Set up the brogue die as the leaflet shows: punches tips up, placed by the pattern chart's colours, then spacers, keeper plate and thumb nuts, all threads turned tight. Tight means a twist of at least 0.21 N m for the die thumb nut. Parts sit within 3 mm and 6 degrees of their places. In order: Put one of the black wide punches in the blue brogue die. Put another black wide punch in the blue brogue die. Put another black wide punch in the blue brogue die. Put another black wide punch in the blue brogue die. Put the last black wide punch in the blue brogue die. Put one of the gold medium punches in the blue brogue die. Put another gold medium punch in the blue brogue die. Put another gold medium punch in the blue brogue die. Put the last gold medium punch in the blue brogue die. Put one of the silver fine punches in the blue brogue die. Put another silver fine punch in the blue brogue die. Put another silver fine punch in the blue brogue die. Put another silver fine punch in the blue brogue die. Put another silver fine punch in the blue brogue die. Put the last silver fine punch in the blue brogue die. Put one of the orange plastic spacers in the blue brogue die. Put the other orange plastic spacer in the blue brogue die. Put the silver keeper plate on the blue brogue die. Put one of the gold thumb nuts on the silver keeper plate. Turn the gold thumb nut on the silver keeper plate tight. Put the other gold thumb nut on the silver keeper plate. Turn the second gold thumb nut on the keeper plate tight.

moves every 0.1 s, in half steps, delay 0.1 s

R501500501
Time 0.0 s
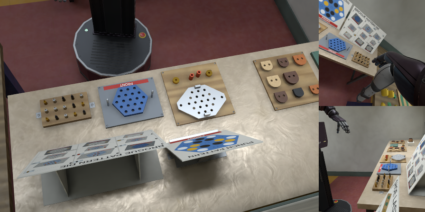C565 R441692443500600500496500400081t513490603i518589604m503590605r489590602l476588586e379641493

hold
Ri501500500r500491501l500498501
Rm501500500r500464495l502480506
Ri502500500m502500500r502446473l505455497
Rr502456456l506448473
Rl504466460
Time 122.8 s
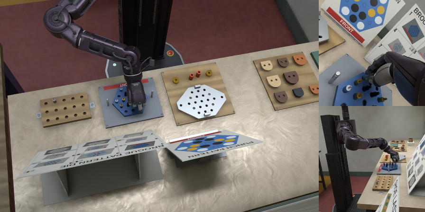C565 R506763372503600492526491404001t513531604i520543605m506546605r492536547l482535543e436710421

R501510501
R501512501m499493496
R501512501t500511496i498496498m499492496
R501510501
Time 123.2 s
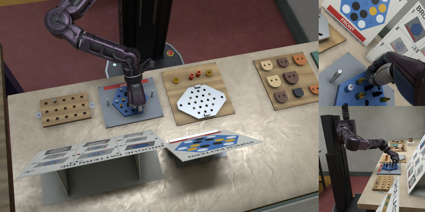C565 R507765372503600492526491404001t513531604i520543605m506546605r492536547l482535543e436711421

hold
R501502501
hold
hold
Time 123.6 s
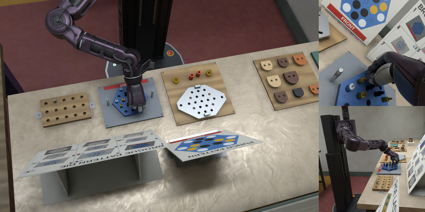C565 R507766372503600491526491404001t513531604i520543605m505546605r492536547l482535543e436712421

hold
hold
R500500503
hold
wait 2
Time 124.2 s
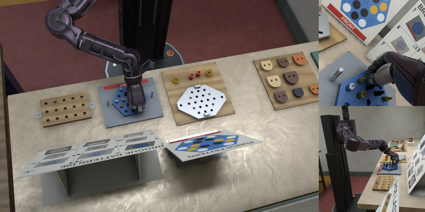C565 R506766372503600491526491404001t513531604i520543605m505546605r492536547l482535543e436712421

Rt500506498i500498499m500496498
Rt500499500i500499500m500499500
Rt500498500i500502500m500502500
Rt500496500i500504500m500504500
Rt500496500i501506501m500505500
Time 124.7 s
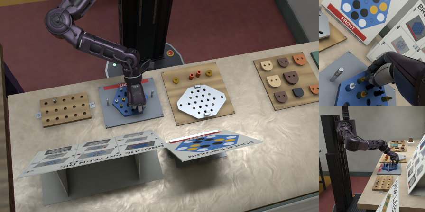C565 R506766372503600491526491404003t513530604i520544605m506547606r492536547l482535543e436712421

Rt500497500i500504500
Rt500499500i499505500m500503500r500500501l500500501
Rl500499503
R501492501i500503500m500500499r500498505l501497504
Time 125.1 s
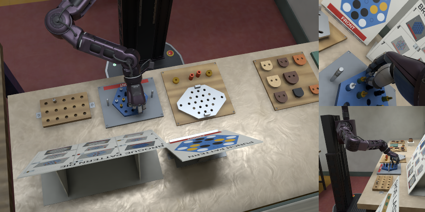C565 R506767372503600492526491404012t513526604i520549605m506552606r492536547l481535543e436712421

R501476501r500499503l500499503
R493456502l501498503
R480440503499502501500r500500502
R453444505500504500500t500497500i500503500m500503500l501499502
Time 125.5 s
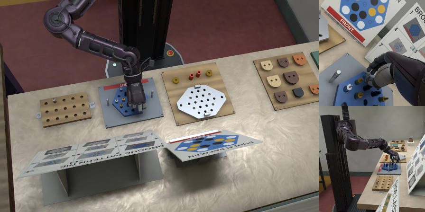C565 R506762372503600491526491404013t513526604i520552605m506552605r492535551l482533547e435710422

R418460507500508500500e440454545
R393482508501510501500r500500502l500500501e430450561
R383494509501512501500l500500501
R381498508500516500500r500500502
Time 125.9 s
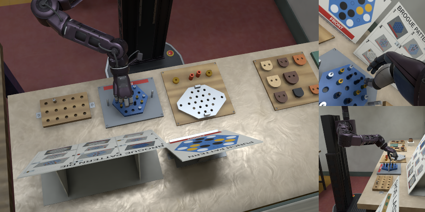C565 R491754373502600491522491403018t513524604i520555605m506555605r492534553l482532549e425702429

R381498508500518500500
R383500509500518500500l500501501
R383500509500518500500
R381500508500518500500
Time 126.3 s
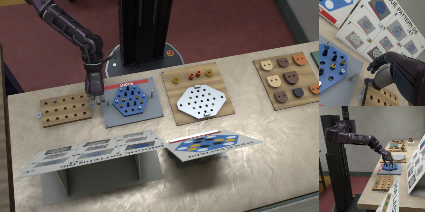C565 R467754375501600491510491401019t513524604i520555605m506555605r492534555l482532550e414694444

R381498508501518501500
R384500508500516503500
R386500506499516501500
R398512508500514500500
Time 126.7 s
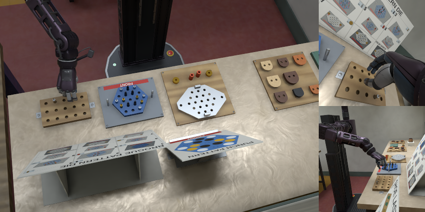C565 R443754376500600491498491400019t513524604i520555605m506555605r492534555l482533550e409687456

R417530506500512500500
R446546504500510500500
R475554500
R494550500501504501500
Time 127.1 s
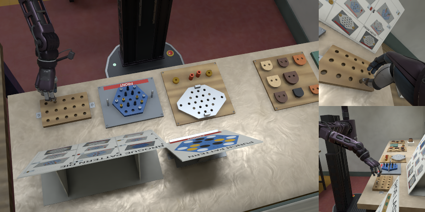C565 R426759377500600491490491401019t513524604i520555605m506555605r492534555l482533550e408685459

R501540501
R504526501
hold
R503502500
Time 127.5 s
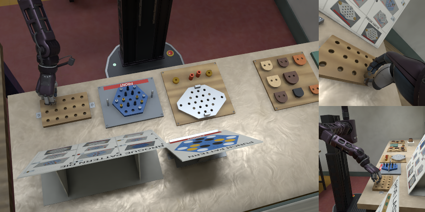C565 R425768377499600492488492401019t513524604i520555605m506555605r492534555l482533550e409688456

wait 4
R501498499
hold
hold
hold
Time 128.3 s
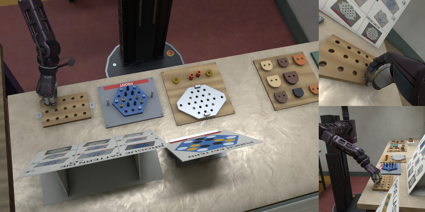C565 R425768377499600492488492401019t513524604i520555605m506555605r492534555l482533550e409688456

Rt500504500i500495500m500496500
hold
Rt500504500i500494500m500496500
Rt500504500i500494500m500496500
Ri500494500m500496500
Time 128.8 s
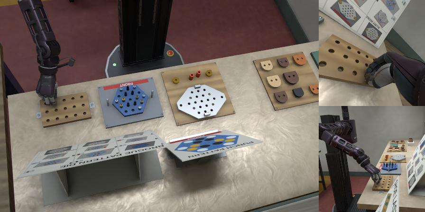C565 R425768377499600492488492401010t513527604i520549606m506551605r492534555l482533550e409688456

Rt500504500i500494499m500496500
Rt500504500i500495499m500495500
Rt500501500i499499500m499500500
Rt500505498i499498499m499498499l500500499
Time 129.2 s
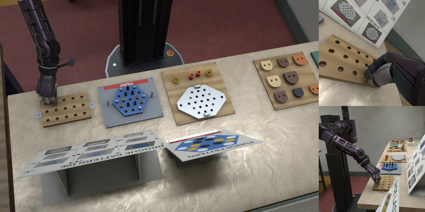C565 R425768377499600492488492401003t513530605i521544605m506547606r492534555l482533550e409688456

Rt501509496i498496498m499496497r500500498l500500498
Rt501512496i499494498m500495497l501500498
Rt501510496m500495497r500500498l501500498
R503492500i499495498r500500498l501500498
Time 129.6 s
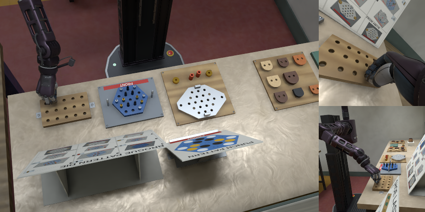C565 R425768377499600492488492401001t513532604i520543605m505548605r492534553l482533548e409688456

R501478501m500493497r500500498
R501458501t500509497r500500498l500500498
R501440501499498501500i499497499r500500498l500500498
R517430500500494500500
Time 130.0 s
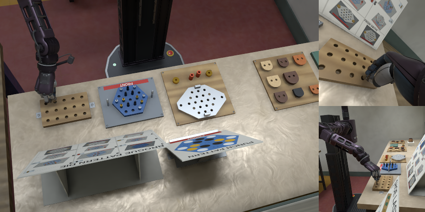C565 R425763377499600492488492401000t513532603i520542604m505548605r492534551l482533546e409686457

R542428496500492500500r500500498l500500498
R572442492500490500500
R596468487500488500500
R610490487500484500500r499501498l500501499
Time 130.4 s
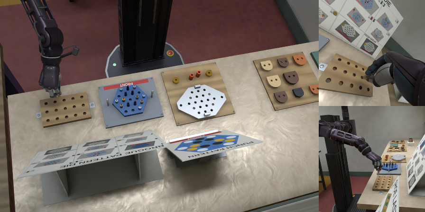C565 R434750376499600491494491401000t513532603i520542605m505548605r492534549l482533544e408683460

R613500487500484500500
R614500488500482500500
R614500488500482500500
R613498487499482499500
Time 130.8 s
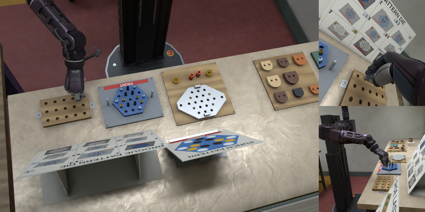C565 R456750373500600491506491401000t513532603i520542605m505548605r491535547l482534543e411689451

R614500488499482499500e536534434
R610500487500482500500
R607500487500484500500
R596510490500486500500
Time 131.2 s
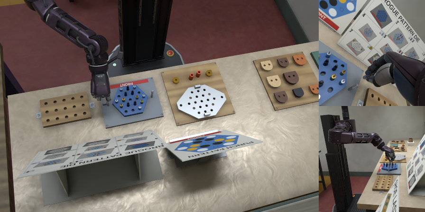C565 R478750370501600491518491402000t513532603i520542605m505548605r491535547l482534543e418696438

R579522493500488500500
R557536496500490500500
R531544499
R511542500499496499500
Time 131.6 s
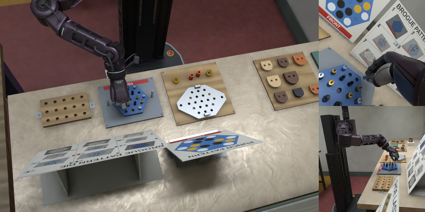C565 R493755369502600492525492404000t513532603i520542605m505548605r491535547l482534543e426703428

R504534501
R501522501
R503510503
hold
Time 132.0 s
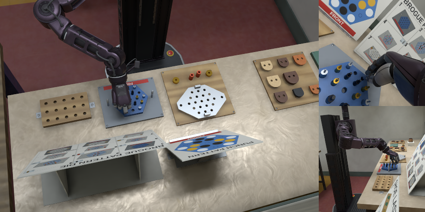C565 R493761369503600491526491404000t513532603i520542605m505548605r491535547l482534543e428707428

R501500501t500508497i499498499m499492496r500501499l500501499
hold
hold
R501502501
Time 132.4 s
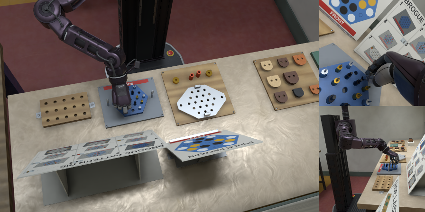C565 R493762369503600491526491404000t513532603i520542605m504547605r491536547l482535543e428707428

R501508501
R501510501
R500512500
R501512501
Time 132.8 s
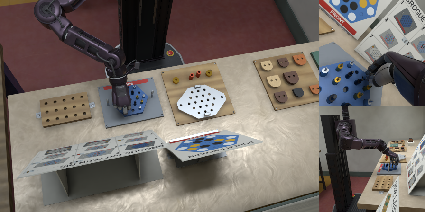C565 R493763369503600491526491404000t513532603i520542605m504547605r491536547l482535542e428707428

R501512501
R501510501t499508497
R501510501
hold
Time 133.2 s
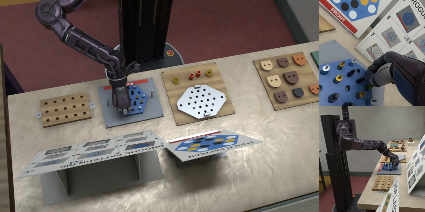C565 R493766369503600491526491404000t513532603i520542605m504547605r491536547l482535542e428708428

hold
hold
hold
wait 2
R499500501
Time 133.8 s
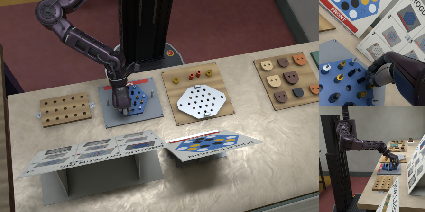C565 R493766369503600491526491404000t513532603i520542605m504547605r491536547l482535542e428709428

hold
hold
R500500503501500501500t498506498i500498499m500494497
Rt499502499i500499500m500498499
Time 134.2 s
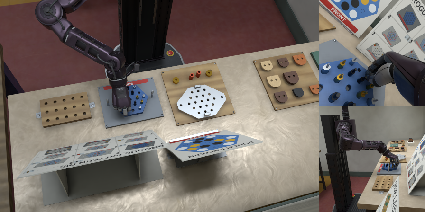C565 R493766369503600491526491404000t513532603i520542605m504547605r491536547l482535542e428709428

Rt500499500i500501500m500501500
Rt500497500i500503500m500503500
Rt500496500i500504500m500503500
Rt500497500
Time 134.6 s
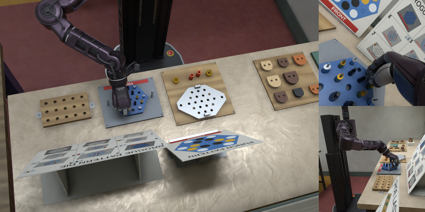C565 R493766369502600492526492404004t513531603i520544605m504550605r491536547l482535542e428709428

Rt500499500
Rt500501500i499501500
R501496501
R501484501
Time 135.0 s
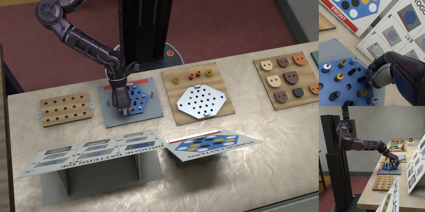C565 R493767369502600492526492404008t512529603i520547605m504551605r491536547l482535542e428709428

R503468500
R507448504500498500500m500499500e494476497
R517436511500494500500t500494501i500508500m500505500r500500501l500500501e494468494
R544442529500490500500t500489501i501513500m500509500r500498505l501498504
